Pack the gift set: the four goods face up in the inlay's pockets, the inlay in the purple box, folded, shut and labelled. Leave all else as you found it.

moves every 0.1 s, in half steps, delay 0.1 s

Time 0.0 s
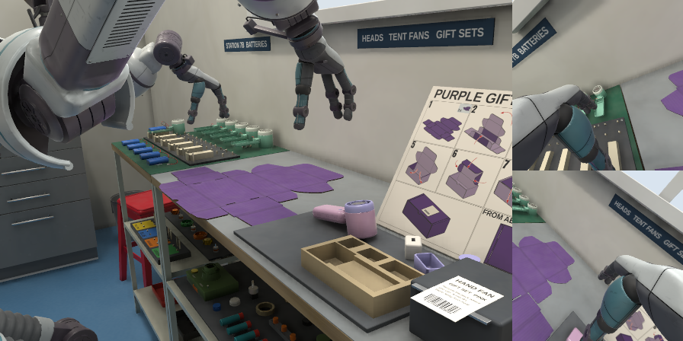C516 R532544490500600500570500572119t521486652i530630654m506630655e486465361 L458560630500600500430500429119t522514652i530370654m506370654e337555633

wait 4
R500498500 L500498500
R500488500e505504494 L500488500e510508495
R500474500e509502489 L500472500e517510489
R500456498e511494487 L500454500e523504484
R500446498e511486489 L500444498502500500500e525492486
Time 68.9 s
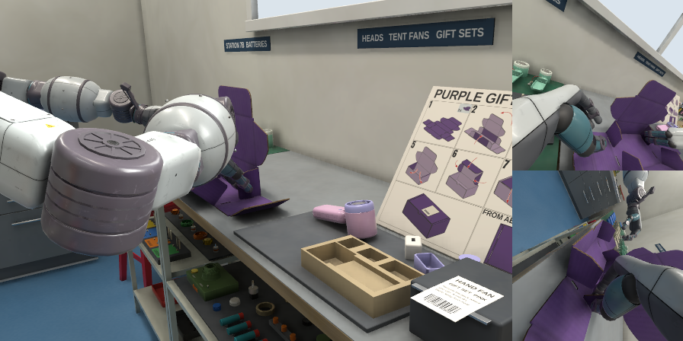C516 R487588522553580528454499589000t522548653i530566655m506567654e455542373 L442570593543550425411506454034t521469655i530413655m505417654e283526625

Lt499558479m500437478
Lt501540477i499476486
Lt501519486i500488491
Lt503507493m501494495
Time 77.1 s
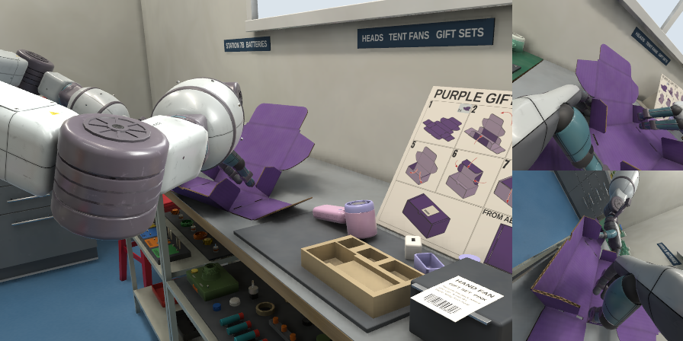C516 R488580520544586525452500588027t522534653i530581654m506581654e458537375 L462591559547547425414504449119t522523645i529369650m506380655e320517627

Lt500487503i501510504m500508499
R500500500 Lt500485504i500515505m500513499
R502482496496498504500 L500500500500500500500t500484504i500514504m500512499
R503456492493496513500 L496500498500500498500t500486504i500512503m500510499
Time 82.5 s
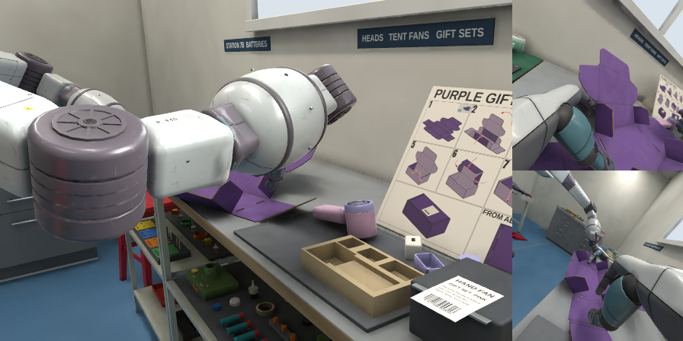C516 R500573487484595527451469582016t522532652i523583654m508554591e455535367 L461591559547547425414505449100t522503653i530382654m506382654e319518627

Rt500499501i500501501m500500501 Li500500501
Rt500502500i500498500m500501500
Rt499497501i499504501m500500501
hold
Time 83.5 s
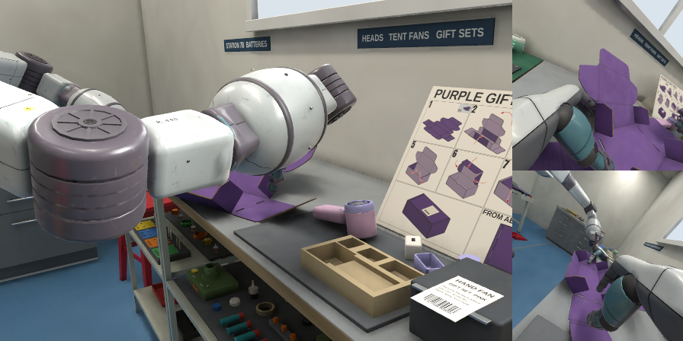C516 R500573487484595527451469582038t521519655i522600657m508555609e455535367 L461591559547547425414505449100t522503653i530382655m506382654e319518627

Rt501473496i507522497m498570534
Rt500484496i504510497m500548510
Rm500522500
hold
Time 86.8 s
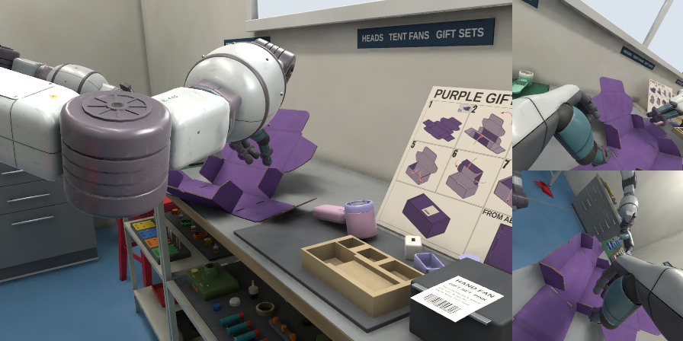C516 R497568513532590531430499572030t521533653i530583654m506583654e460533377 L448568577538559429408515463056t522482653i530405654m506405654e296509629

L513494483534522493500t500491500i500510500m499511500
R500500500 L513492485534522493500t500490500i500504500m499504500
R500500502500500498500 L513496485534524493500t500496500i500500501
L513494485534524493500t500495499i500503500m500502500
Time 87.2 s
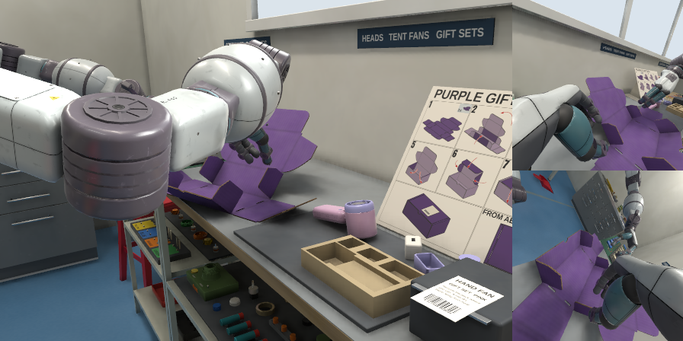C516 R497568513532589532430499572030t521533653i530583654m506583654e460533376 L450567574531573439405526482035t522471653i530416654m505415654e301507630

L511496483534524493500t499500500i500501500m500501500
L511492485534522493500m501500500e526478502
L511494483534522493500t500492499i500506499m500502500
L513494483534522493500t500499500i500501500m500501500
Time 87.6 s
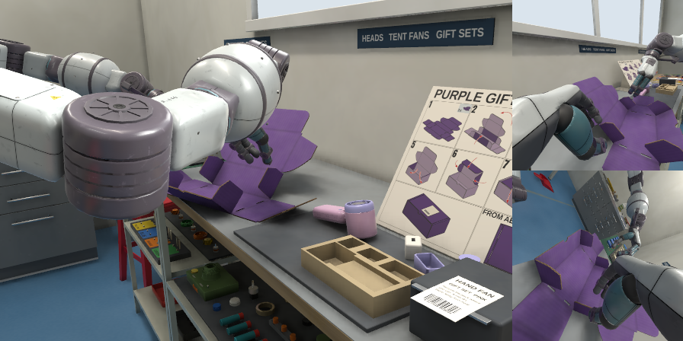C516 R497568513533589532430500572030t521533653i530583654m506583654e460533377 L452567572527584453406533505033t521470653i530416654m506415654e307504630

L511496483534524493500t501496499i500502500
L511496483534524493500t500502500i500497500
L511496483534522493500i500498500
L510496481534522493500
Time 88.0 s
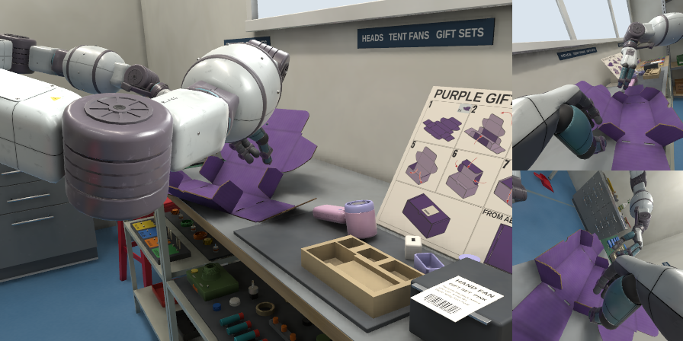C516 R497568513533589532430500572030t521533653i530583654m506583654e460533376 L454566570525591467409534525027t522466653i530419654m506417654e311502630

L510496481534522493500e532474497
L509498483536524493500
L511496483536524493500
L509498483534522493500
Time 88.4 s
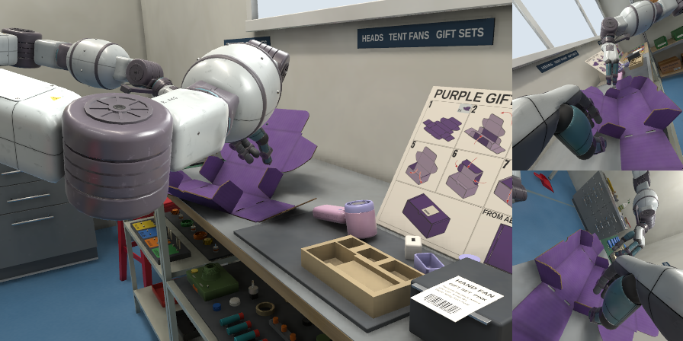C516 R497568513533589532430500572030t521533653i530583654m506583654e460533376 L456565566527596488418529549029t521467653i530417654m506417654e318497629

L509496483534522493500
L508496481534522493500
L508498481534524493500
L510498481534522495500
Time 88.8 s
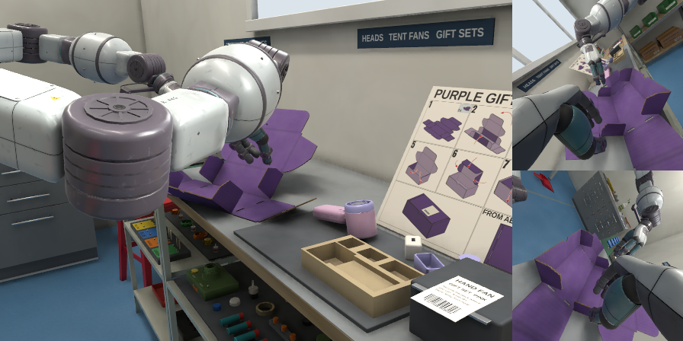C516 R497568513533589532430500572030t521533653i530583654m506583654e460533377 L457565564531595504427521565029t521467653i530417654m506417654e323495628

L508502477534518495500e537474491
L505508461530508498500
L501518440526492502500
L501522438520484504500
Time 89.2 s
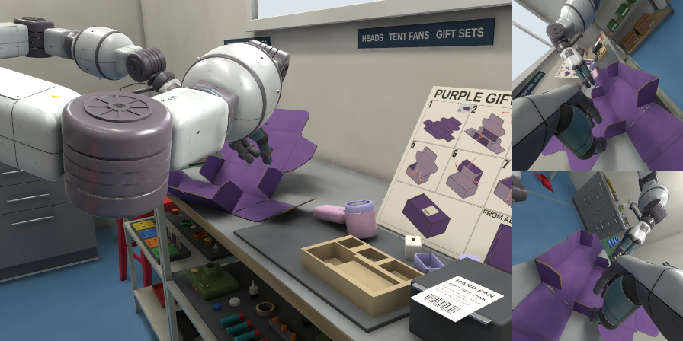C516 R497568513533589532430500572030t521533653i530583654m506583654e460532377 L459565560536591521436508577030t521467653i530417654m506417654e330491627

L503510460512486501500
hold
hold
hold
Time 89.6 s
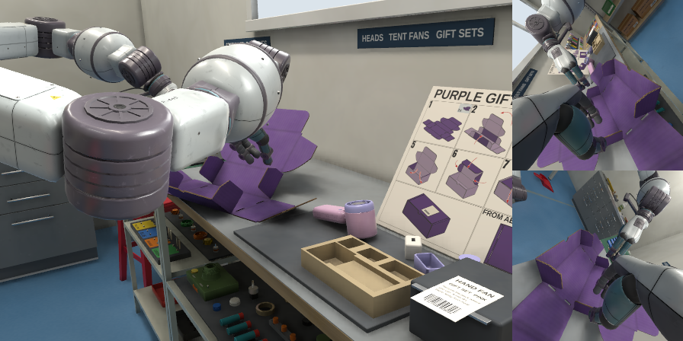C516 R497568513533589532430500572030t521533653i530583654m506583654e460532376 L459568552532589532430499571030t521467653i530417654m506417654e338492624

hold
hold
R502502498 L502502498
R502502500
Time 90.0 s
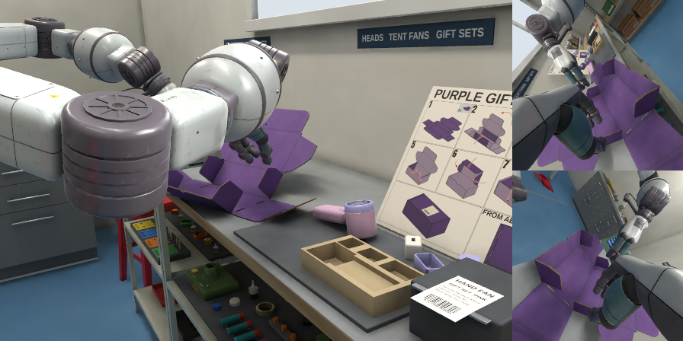C516 R497568513533589532430500572030t521533653i530583654m506583654e460532376 L459568552532589532430500571030t521467653i530417654m506417654e338492624

R502502500 L500502500
hold
hold
hold
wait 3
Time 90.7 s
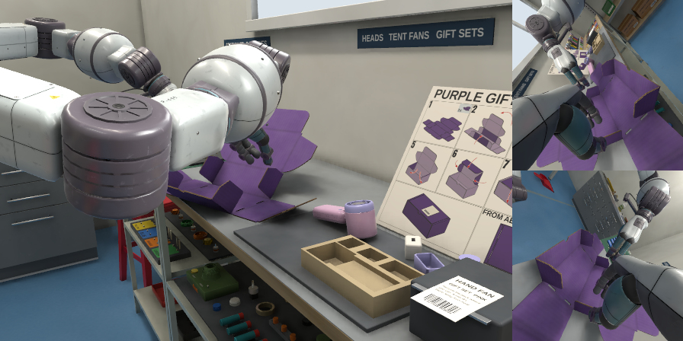C516 R497569513533589532430500572030t521533653i530583654m506583654e460533376 L459568552532589532430500572030t521467653i530417654m506417654e338492624

hold
hold
hold
L500498502
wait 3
R504518506 L504520504
R511536511 L511536509
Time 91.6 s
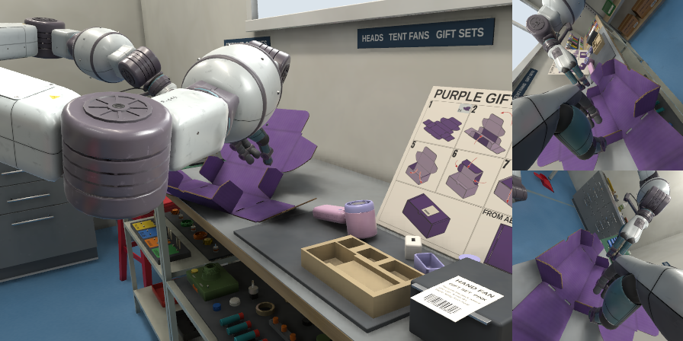C516 R497569513533589532430500572030t521533653i530583654m506583654e460533376 L459568552532589532430500572030t521467653i530417654m506417654e338492624

R515550515 L515550515
R517548517 L517546517e512518497
R515548515502498500500 L513548513500500498500e510520497
R513542513 L513540513
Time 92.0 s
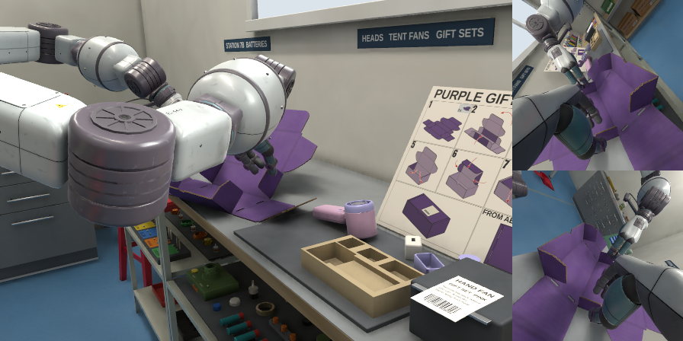C516 R500577515532589532430500572030t521533653i530583654m506583654e460537380 L462576554532589532430500572030t521467653i530417654m506417654e340496624

R511524507 L509526507
R502512504
hold
hold
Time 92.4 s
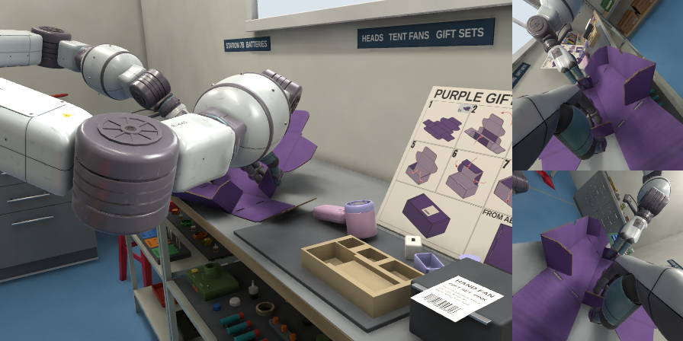C516 R502583517532589533430499571030t521533653i530583654m506583654e459540382 L464582556533589532430500571030t521467653i530417654m506417654e341499624

hold
hold
hold
R500498502
hold
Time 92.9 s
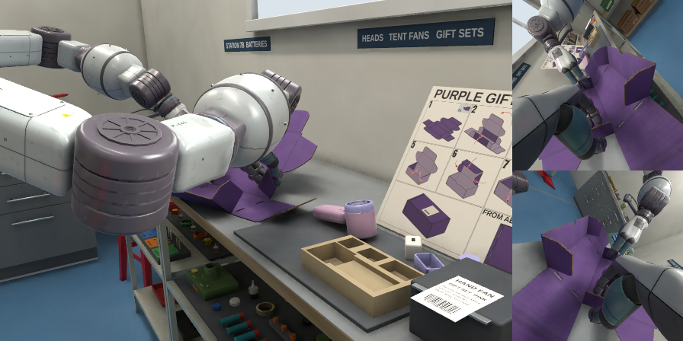C516 R502583517532589533430499571030t521533653i530583654m506583654e459539382 L464582556533589532430500571030t521467653i530417654m506417654e341499624

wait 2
Rt500503500i500499500m500499500 Lm500501500
Rt500506500i500496500m500495500 Lt500497500i500503500m500505500
hold
R498500500t500505500i500496500m500495500 Li500503500m500505500
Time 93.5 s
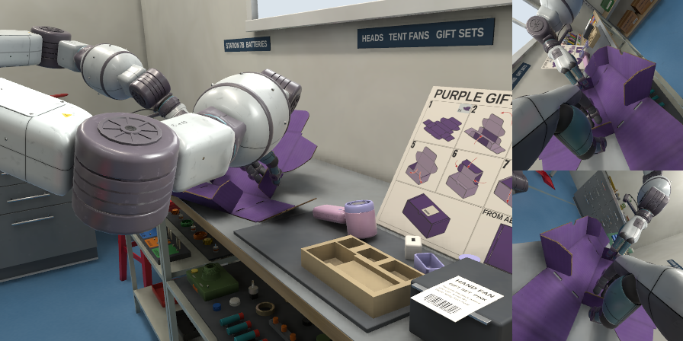C516 R502582517532589533430499571024t521536653i530581654m506581654e459539382 L464582556533589532430500571027t521466653i530418654m506419654e341499624

Rt500504500i500496500m500495500 Lt500497500i500503500m500505500
Rt500504500i500496500m500495500 Li500503500m500505500
Rt500504500i500496500m500495500 Li500503500m500505500
Rt500505500i500496500m500495500 Lt500497500i500504500m500505500
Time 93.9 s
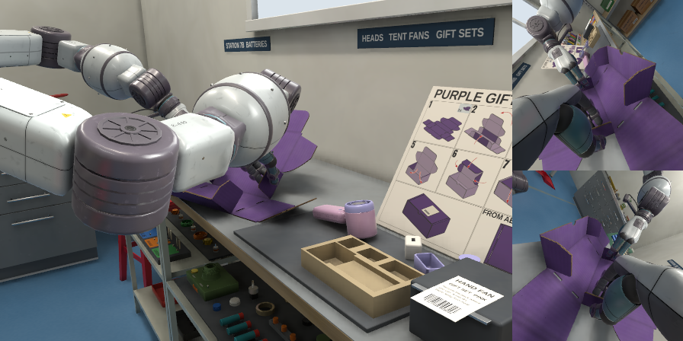C516 R502582517532589533430499571014t521541653i530576654m506575654e459539382 L464582556533589532430500571018t522462653i530422654m506425654e341499624

Rt500505500i500496500m500495500 Lm500505500
Rt500505500i500496500m500495500 Lt500497500i500504500m500505500
Rt500505500i500496500m500495500 Lt500497500i500504500m500505500
Rt500505500i500496500m500495500 Li500504500m500505500
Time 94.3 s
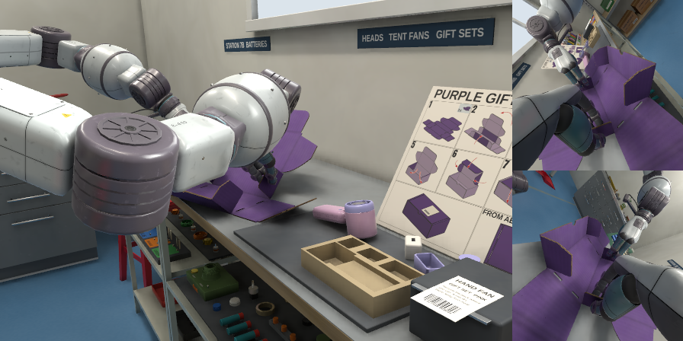C516 R502582517532589533430499571003t521547654i530571654m506569655e459539382 L464582556533589532430500571010t522460653i530426654m506431654e341499624

Rt500500499i500495500m500500499 Lt500497500i500504500
Rt500499499i500495500 Lt499497501i500504501
Rt501508498i500498499m500496498 Lt499497501i500504501
Rt502521494i500492496m501492498 Lt500502500i500505500
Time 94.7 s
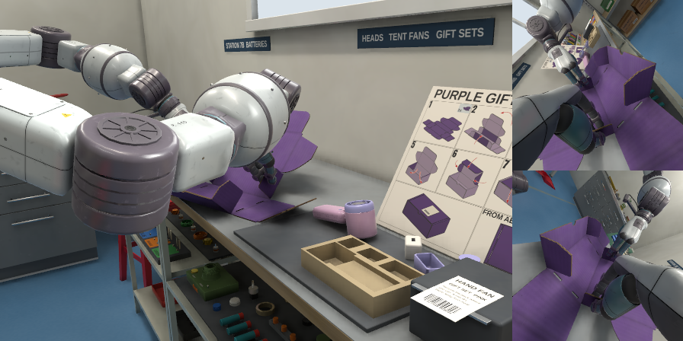C516 R502582517532589533430499571002t521546653i530567655m506569654e459539382 L464582556533589532430500572004t521457653i530431655m506435655e341499624

Rt504532488i499485493m501489496 Lt501490497i500507497m500505498
Rt504533485i499481491m501487494 Lt503478492i499513494m501508496
Rt504531486 Lt504469487i499516491m501511494
hold
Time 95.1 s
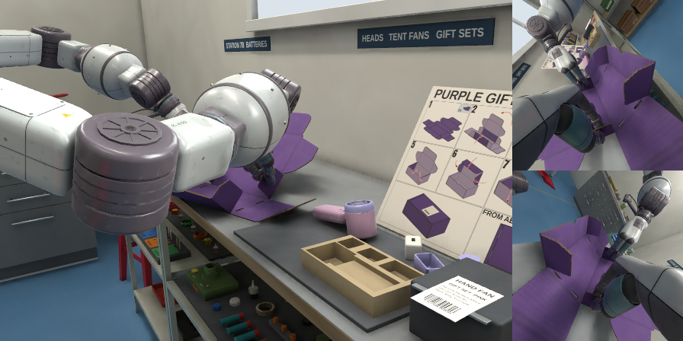C516 R502582517532589533430499571000t521551653i528568654m506568655e459539382 L464582556533589532430500572000t522454653i530436654m506435655e341499624

Li499517492m501512494
Lm501513494
Lt503473489
hold
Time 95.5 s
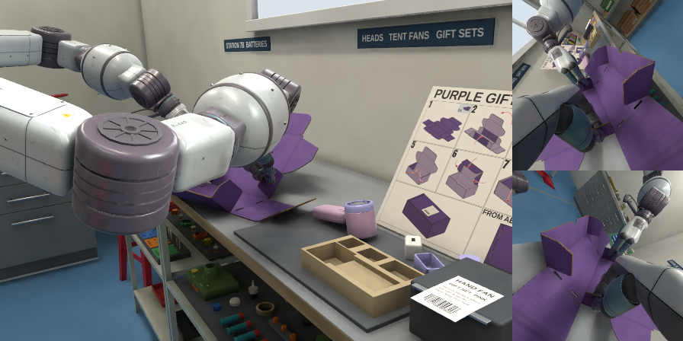C516 R501582518532589533430499571000t521551653i528567654m506568655e459539382 L464582556533589532430500572000t521453652i526436653m505435655e341499624

R500500502500504498500 L503500508500502500500
R501502510500510498500e502496500 L510500525502508500500
R500502518500516498500e504494502 L519502539502514500500
R498502522502518498500e502496504 L522502544502516498500
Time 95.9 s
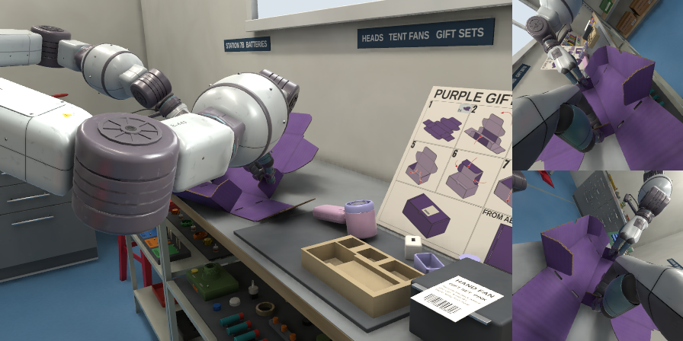C516 R502582518534589532431500573000t521551653i528567654m506568655e459539382 L465582557534589532432500574000t520453652i525436653m504436655e341498624

R494502525502520498500t504530487m501486493 L522502546502518498500
R490502523504520498500 L520500547502518498500
R484502523504522496500 L520502547502520498500
R480504524503524494500 L518502549502522496500
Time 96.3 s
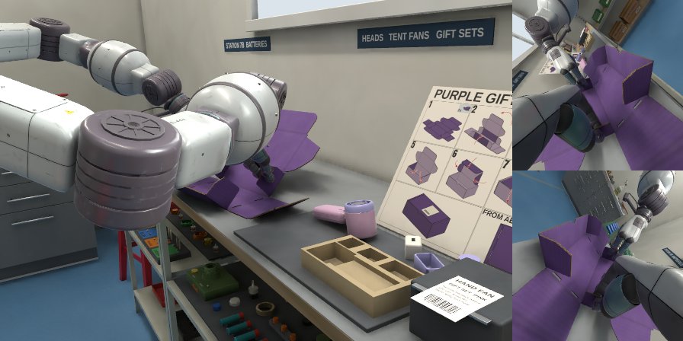C516 R501582523539588528441500581000t521550653i528567654m505568655e460539383 L469582566539588528442500581000t520453652i525436653m504436655e341493623

R480504522504520496500 L516500543502520496500e494504502
R487502513 L508500525
R496502504
R500502500500500500500 L502500502
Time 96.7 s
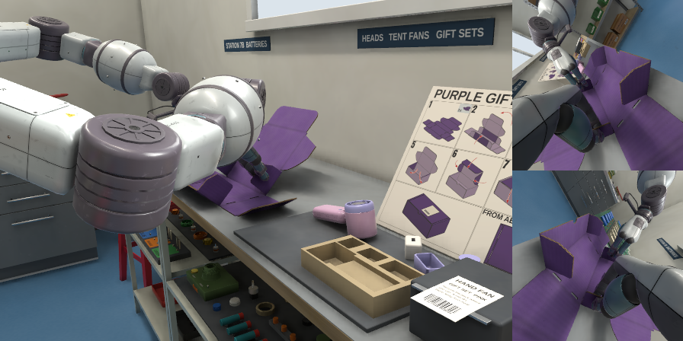C516 R498583527544586524452500588000t521550653i528567654m505568655e460540383 L472582573544586524453500588000t520453652i526436653m504436655e340493624

hold
hold
hold
Rm501485492 Lt503472488
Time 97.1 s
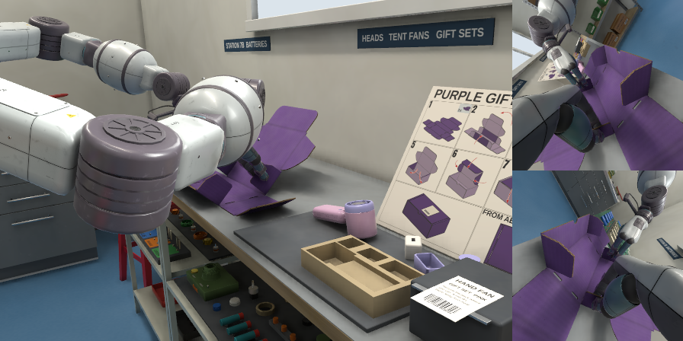C516 R498582527544586524452500588000t521550653i528567654m505568655e460540383 L472582573544586524453500588000t520453652i526436653m504436655e340493624

hold
hold
R494506497505500490500 L496504496505500490500
R490508495510502481500 L491508493512500481500e482500505
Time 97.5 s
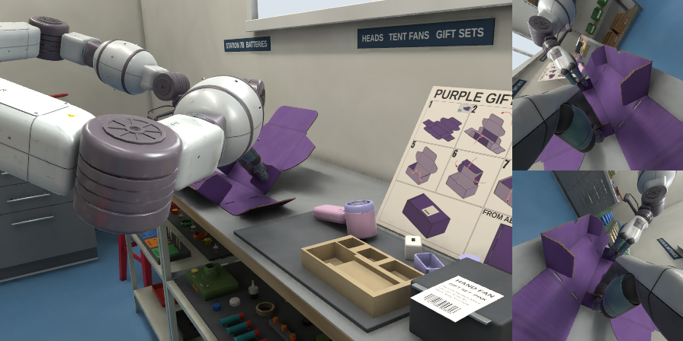C516 R498583527545586524452500588000t520550653i528567654m503567655e459540383 L472582573545586524453500588000t520453652i526436653m504436655e340492624

R483510493514502475500 L485510487514500475500e467534511
R484512495516500473500 L485512487514500473500e455570514
R486512497514500477500 L487510493512498477500
R492508499
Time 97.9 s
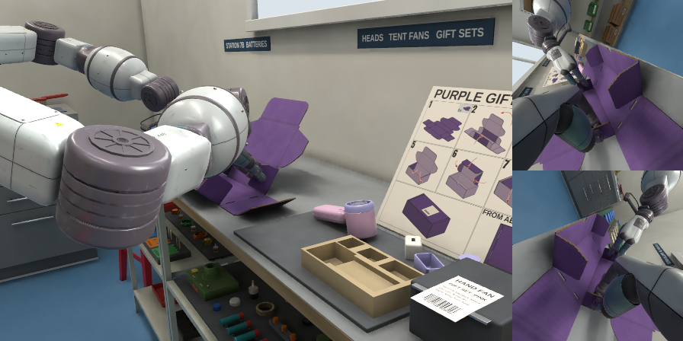C516 R495583526557576530453500588000t520550653i528567654m503567655e456543377 L471583571557576530453500588000t520453652i525436653m504436655e335498625

Lt502473489m502512493
hold
hold
R494510497498500502500 L494508499498500502500
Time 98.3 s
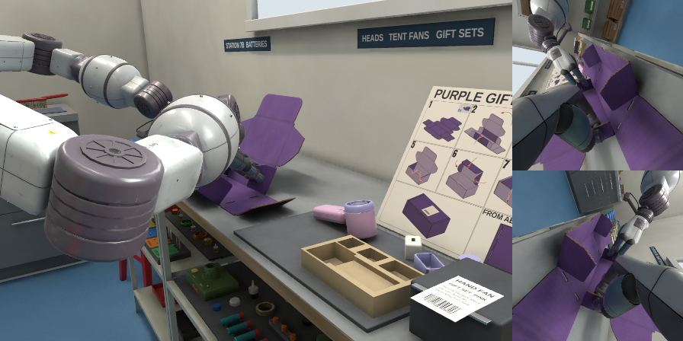C516 R494583526561572533453500588000t520550653i528567654m503567655e455544375 L470583571561572533452500588000t520453652i525436653m504436654e331504626

R487516493496500504500t503525490i502485494m504486493 L488514495496500504500t501477491i504515494m503511494
R483522491495500508500t503523491i502487494m503487493 L483520491495500508500t501479493i504513495m503510495
R483526491493500513500t503521492i501488495m503488494 L483526491493500513500t501482493i503511495m502509495
R487530493491500517500t503519493i499489496m501489495 L487530493491500515500t501483494i499507497
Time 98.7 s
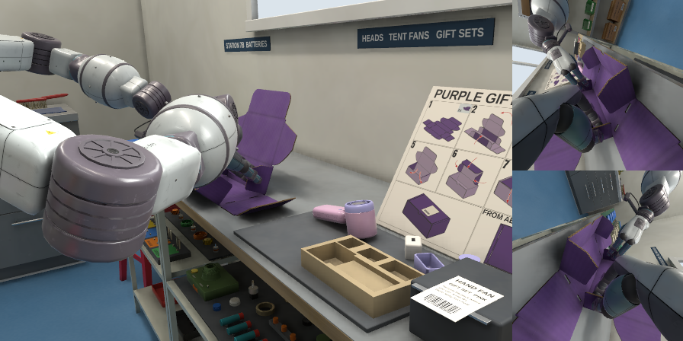C516 R492585524559574531453500588000t519550653i530568654m505567654e455544374 L467585569559575532453500588000t519454652i531436654m506437654e331502626

R492530495491500517500t503519493m501490495e507492507 L492528495491500517500m500509496
R496524496493500513500t504518494i500489496 L496522498493500513500t503484495i499506498m500507497
R502516500t504517494i500489496 L502514502i500507497
Ri500490496m501491496 Lt504485495
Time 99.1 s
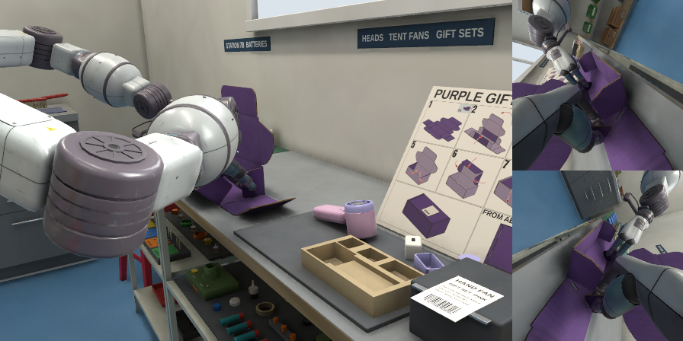C516 R489588523553580528453500588000t519549653i530568654m505566653e455543375 L465588568553580528453500588000t518454652i530435654m505437654e334499626

Lm501507497
hold
Lt502493498i499504499m501503499
Rt505517495m501492497 Lt499500500i499500500m500501500
Lt500501500i500499500m500499500
hold
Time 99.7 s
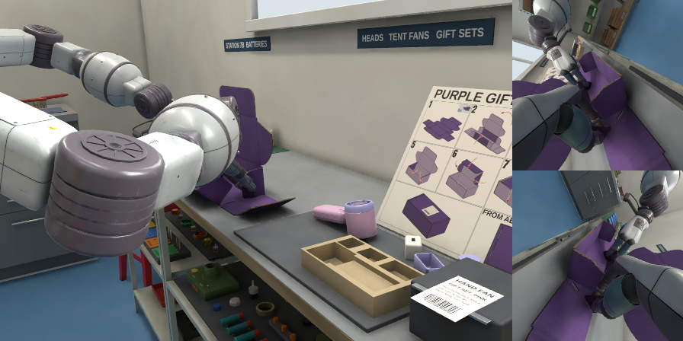C516 R489588523553580528453500588000t519549653i530568654m505566653e456543375 L465588568552580528453500588000t518454652i530435654m505436654e334498626

Lt500501500i501499500m500499500
Li500499500m500499500
Lt500505500i500494500m499495500
Lt502509500i500488500m500489500
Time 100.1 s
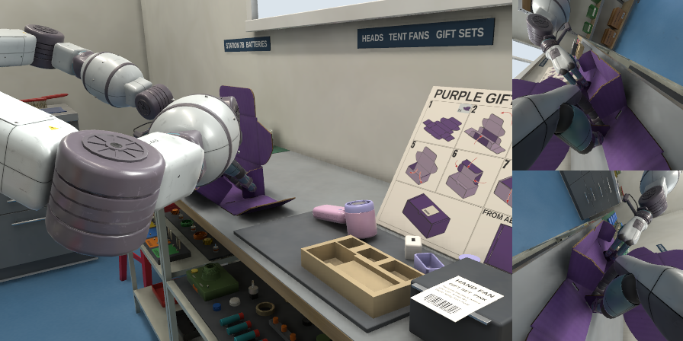C516 R489588523552580528453500588000t520549654i530568654m506566653e456543375 L465589568552581528453500588004t518457652i530432654m505433654e334499626

Lt503509501m500485500
Li499492500m501490500
Lt502501500
Lt501499500
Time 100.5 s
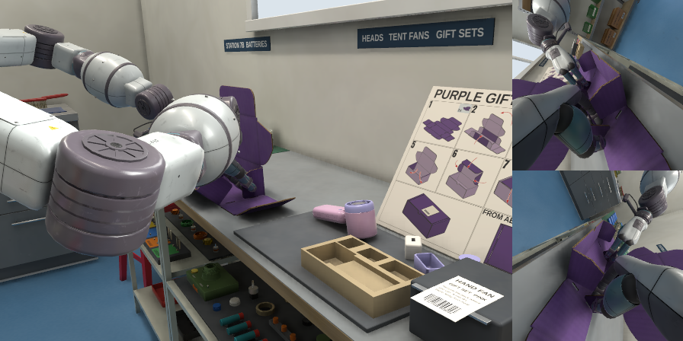C516 R489588523552580528453500588000t520549654i530568654m506566653e456543375 L465589568552581528453500588024t521465653i530421654m505420654e334499626

Rt505517494i500491497
hold
R504512500
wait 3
Rt506517494
L502504502
hold
hold
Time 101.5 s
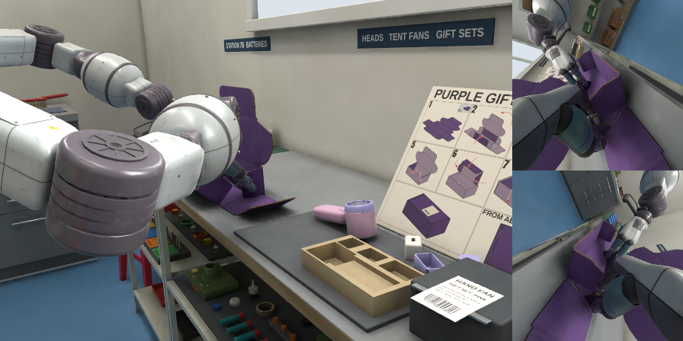C516 R489588523552580528453500588000t520549653i530568654m506566654e456543375 L465589568552581528453500588024t521464653i530420654m505420654e334499626

L502502500
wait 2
L498460502489490509500e496466500
L492418505479482516500e488442501
L493396507473476518500e480438502
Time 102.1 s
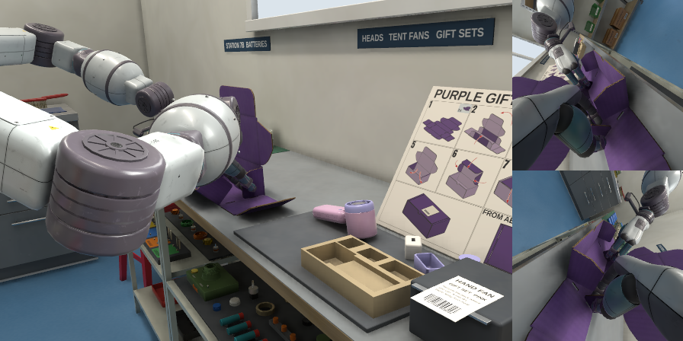C516 R489588523552580528453500588000t520549653i530568654m506565653e456543375 L464582569547585525448503585024t521464653i530420654m506420654e333493626

L489420507471476518500e474462504
Rt507517494i499491496 L491444515469476513500e472482504
L488478521467478511500
L490490525466478507500
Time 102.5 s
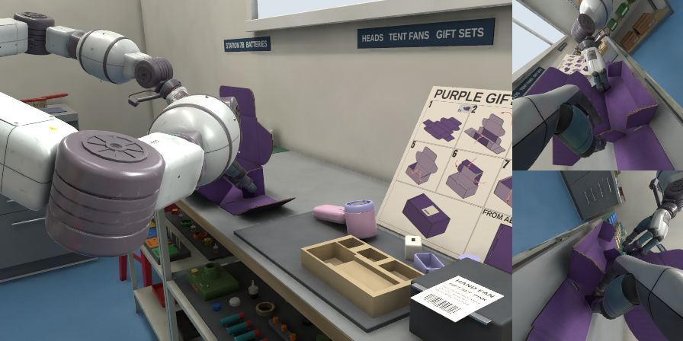C516 R489588523552580528452500588000t521549653i530567654m506566654e455542375 L461569571534593513434514574024t521464653i530420654m506420654e328488627

L486504523467478509500
L488502523466478507500
L488500523466478507500
L488502523466478507500
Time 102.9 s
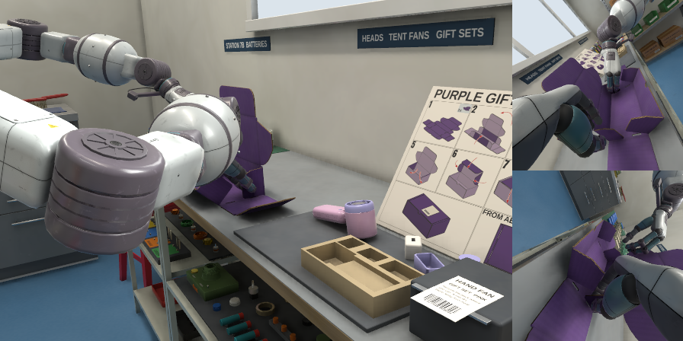C516 R489588523552580528452500588000t521549653i529567654m506565654e455543375 L459570574529596498424524560024t521464653i530420654m506420654e323492628

L486502523466478507500
L488502523466476507500
L486504523466476507500
L488502523466478507500
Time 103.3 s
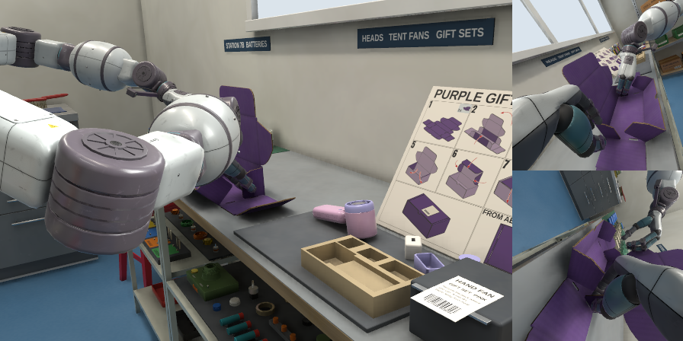C516 R489588523552580528452500588000t521549653i529567654m506565654e455543375 L456569578525595480414531541024t521464653i530420654m506420654e315498629

L486504523466478507500e464518503
L486502523466478507500
L486502523466478507500
L486502523466478507500
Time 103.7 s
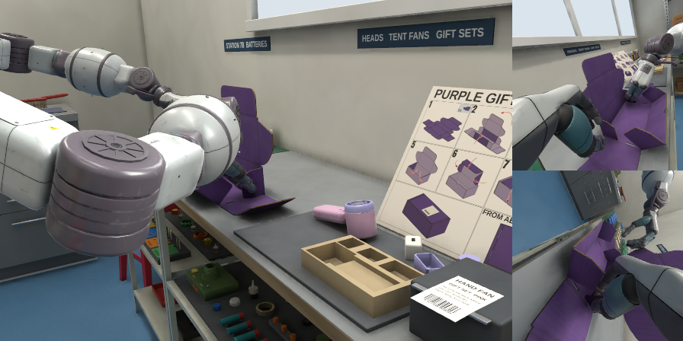C516 R489588523552580528452500588000t521549653i529567654m506565654e456543375 L452569582525588461407534516024t521464653i530420654m506420654e307503630

L486506521466478507500
L486504521466476507500
L486504521466476507500
L484504521466478507500
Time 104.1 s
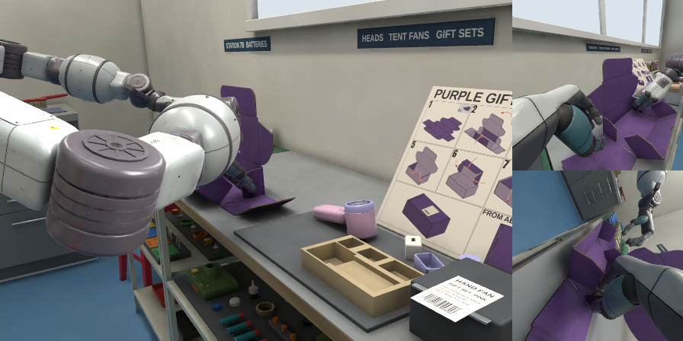C516 R489588523552580528452500588000t521549653i529567654m506565654e456543375 L449569586528579445405530494024t521464653i530420654m506420654e300507630

L484506521466478507500
L484504521468478507500
L484504521468476507500
L486504519466478507500e465522495
